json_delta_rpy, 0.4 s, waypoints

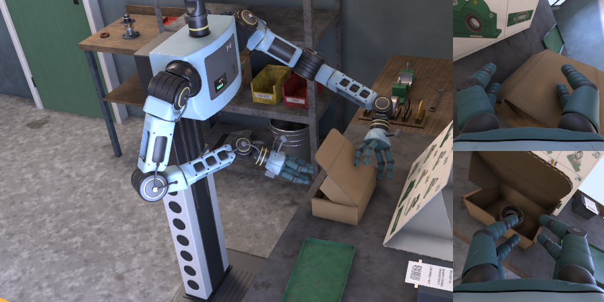R 401 -60 138, 87 25 -43, 41 -85 34, 31, tips 18 -24 131, 19 24 131, -19 23 131, -19 -23 131. L 572 73 99, 9 -84 -53, -52 -49 69, 100, tips 18 58 131, 19 -58 131, -19 -58 131, -19 58 131. Base. Camera 908 -1330 1160, -44 71 -55, 88 45 -13

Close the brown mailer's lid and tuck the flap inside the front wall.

{"right": {"position": {"x": -20.3, "y": 34.4, "z": 36.2}, "rotation": {"roll": -26.9, "pitch": -3.6, "yaw": 6.2}, "index": {"index_x": 0.0, "index_y": -0.1, "index_z": 0.0}, "middle": {"middle_x": 0.0, "middle_y": -0.1, "middle_z": 0.1}, "ring": {"ring_x": 0.0, "ring_y": -0.4, "ring_z": 0.1}}, "left": {"position": {"x": -0.5, "y": 0.2, "z": 0.0}, "rotation": {"roll": 0.0, "pitch": -0.2, "yaw": -0.1}, "grip": 0.89, "thumb": {"thumb_x": 0.0, "thumb_y": -0.1, "thumb_z": 0.6}, "index": {"index_x": 0.0, "index_y": 0.0, "index_z": -0.3}, "middle": {"middle_x": 0.0, "middle_y": -0.1, "middle_z": -0.1}, "ring": {"ring_x": 0.0, "ring_y": 0.4, "ring_z": 0.2}}, "base": {"forward": 0.0, "left": -0.1, "turn_left": 0.0}}
